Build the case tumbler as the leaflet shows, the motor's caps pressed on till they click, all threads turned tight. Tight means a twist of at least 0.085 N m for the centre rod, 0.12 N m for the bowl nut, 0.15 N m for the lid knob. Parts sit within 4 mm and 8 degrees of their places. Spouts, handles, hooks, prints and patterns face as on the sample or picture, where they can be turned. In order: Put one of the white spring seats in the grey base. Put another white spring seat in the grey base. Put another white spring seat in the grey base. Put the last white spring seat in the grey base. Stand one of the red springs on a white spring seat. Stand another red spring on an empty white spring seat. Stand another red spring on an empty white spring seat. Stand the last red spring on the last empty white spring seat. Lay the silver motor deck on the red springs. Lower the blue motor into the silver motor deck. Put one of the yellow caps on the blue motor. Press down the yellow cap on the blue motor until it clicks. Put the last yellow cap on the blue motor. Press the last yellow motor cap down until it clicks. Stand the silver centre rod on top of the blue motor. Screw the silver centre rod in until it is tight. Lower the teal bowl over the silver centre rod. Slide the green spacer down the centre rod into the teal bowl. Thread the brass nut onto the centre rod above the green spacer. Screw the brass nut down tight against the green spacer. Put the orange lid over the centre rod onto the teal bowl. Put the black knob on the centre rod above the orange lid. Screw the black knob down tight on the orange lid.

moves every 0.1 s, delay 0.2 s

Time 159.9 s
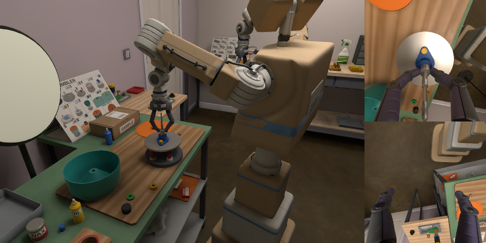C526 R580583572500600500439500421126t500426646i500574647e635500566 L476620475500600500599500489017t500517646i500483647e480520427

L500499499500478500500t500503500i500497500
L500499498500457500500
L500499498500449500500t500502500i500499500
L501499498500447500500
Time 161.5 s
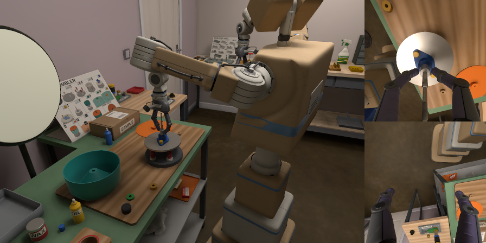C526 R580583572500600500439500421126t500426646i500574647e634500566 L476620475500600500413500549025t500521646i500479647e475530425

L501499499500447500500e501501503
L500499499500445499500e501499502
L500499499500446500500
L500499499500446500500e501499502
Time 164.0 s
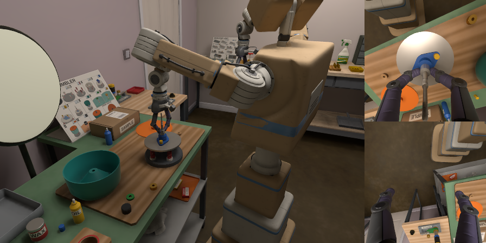C526 R580583572500600500439500421126t500426646i500574647e634500566 L476620475500600500419500442017t500517646i500484646e477525426

L500499498500555500500
L500499498500555500500e499503501
L500499498501554500500
L500499499501554500500e500500501
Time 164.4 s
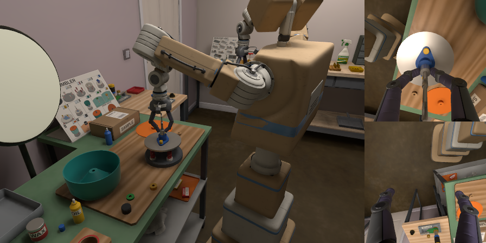C526 R580583572500600500439500421126t500426646i500574647e635500566 L476620475500600500402500520017t500517646i500484646e478523427

L501499499500554501500
L501499499500555501500e500502502
L500499499500554500500
L500499498500555500500e500501501
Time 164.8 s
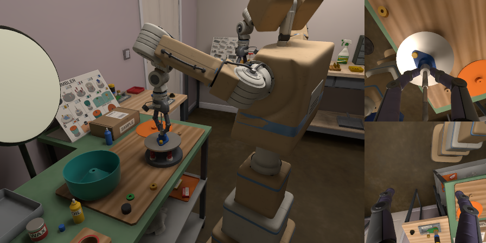C526 R580583572500600500439500421126t500426646i500574647e634499566 L476620475500600500447500585017t500517646i500484646e478523427

L500499498500555500500e499502500
L501499499500554500500
L501499499501554500500e500502501
L501499499501555500500
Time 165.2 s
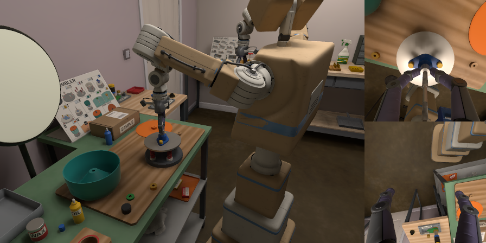C526 R580583572500600500439500421126t500426646i500574647e634499566 L476620475500600500526500596017t500517646i500484646e478523427

L501499499500556500500e500501501
L501499499500555500500
L501499499500555500500
L501499499500556500500
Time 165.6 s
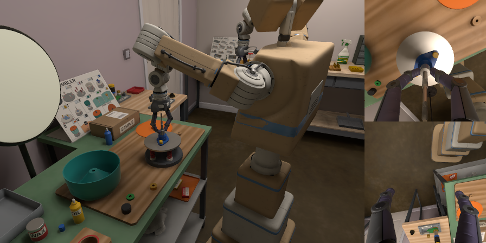C526 R580583572500600500439500421126t500426646i500574647e634500566 L476620475500600500588500547016t500517646i500483646e478522427

L501499499500551500500
L501499499501531500500
hold
L501499499500502500500
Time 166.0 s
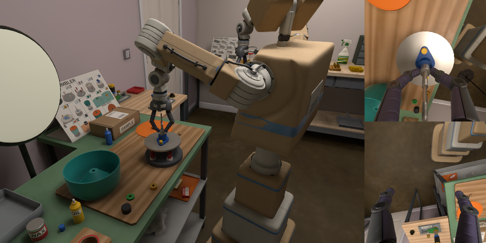C526 R580583572500600500439500421126t500426646i500574647e634500566 L476620475500600500598500480017t500517646i500483646e480519428

hold
hold
Lt500494498i500510496
Lt500498499i500504499
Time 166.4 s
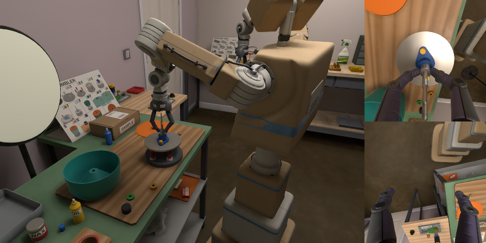C526 R580583572500600500439500421126t500426646i500574647e634500566 L476620475500600500598500479017t500517646i500483646e480519428

Lt500501500i500499500
L501499499500497500500t500503500i500497500
L501499499500478500500t500503500i500497500
L500499498500457500500
L500499498500447500500
L500499498500446500500
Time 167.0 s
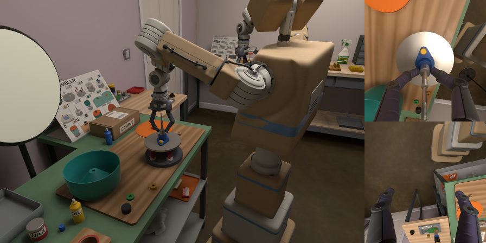C526 R580583572500600500439500421126t500426646i500574647e634500566 L476620475500600500600500502023t500520646i500480647e479521427

L500499498500446500500t500501500
L500499498500446500500
L500498499500444500500
L501499499500446500500
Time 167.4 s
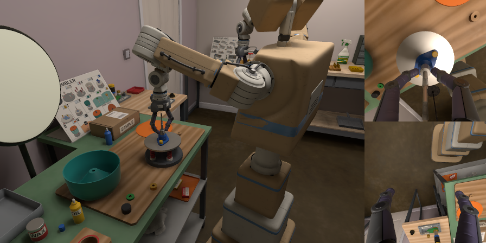C526 R580583572500600500439500421126t500426646i500574647e634500566 L476620475500600500567500574025t500521646i500480647e477525426

L501499498500446500500
L500499498500445500500e498506500
L500499498500444500500
L501499499500446500500e500503502
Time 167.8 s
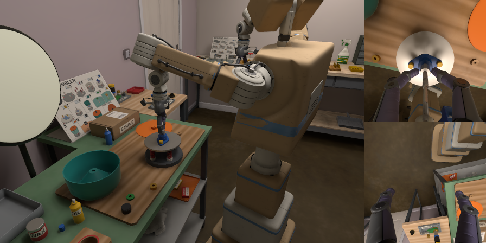C526 R580583572500600500439500421126t500426646i500574647e634500566 L476620475500600500492500600025t500521646i500479647e475529425

L501499499500445500500
L501498499500445500500e501501503
L500498499500445500500e502497503
L501499499500446500500
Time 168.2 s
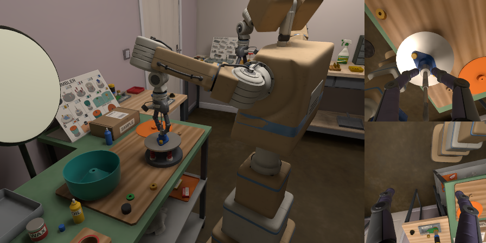C526 R580583572500600500439500421126t500426646i500574647e635500566 L476620475500600500421500561025t500521646i500479647e475530425

L501499499500445500500e501498502
L500499498500445499500
L500498498500446499500e501500503
L500499498500445500500e501499502
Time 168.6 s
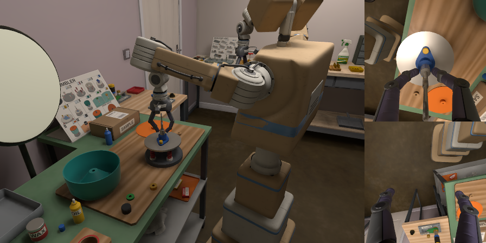C526 R580583572500600500439500421126t500426646i500574647e634500566 L476620475500600500401500484025t500521646i500479647e475530425

L501498499500445500500
L501499499500446500500e500501501
L500499498500444500500
L500498499500445500500e501500503
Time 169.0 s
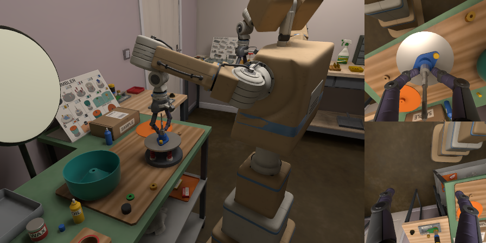C526 R580583572500600500439500421126t500426646i500574647e634500566 L476620475500600500444500417025t500521646i500479647e475530425

L501499499500446500500e501499502
L501499499500446500500
L501499498500444500500e500501501
L501499498500449500500t500496500i500505500
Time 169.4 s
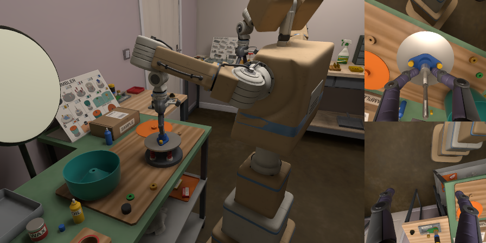C526 R580583572500600500439500421126t500426646i500574647e634500566 L476620475500600500523500403025t500521646i500479647e475530425

L501499499501468500500e500501501
L500499499501489500500t500496500i500505500
Lt500501500i500501500
L500499498500501500500t500497499i500505498
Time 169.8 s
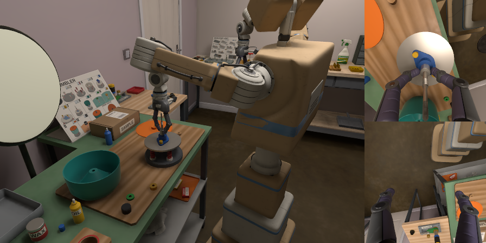C526 R580583572500600500439500421126t500426646i500574647e634499566 L476620475500600500573500432020t500519646i500482647e475530425

Lt500493498i500510496
L501499499500504500500t500490497i500513495
L501499499500523500500
L501498498500544500500i500513495
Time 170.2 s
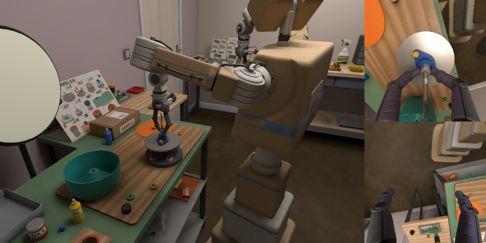C526 R580583572500600500439500421126t500426646i500574647e634500566 L475620475500600500573500432017t500518646i500484646e475530425

L501498498500553500500e504491503
L501499499500554500500
L501499499500554500500
L501499499500555500500e504491503
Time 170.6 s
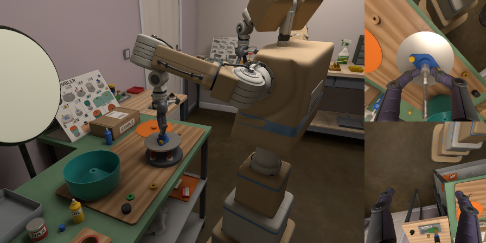C526 R580583572500600500439500421126t500426646i500574647e635500566 L476620475500600500518500402017t500517646i500484646e476527425

L501498498500555500500
L501498498500555500500
L501499498500555500500
L500499498501555500500
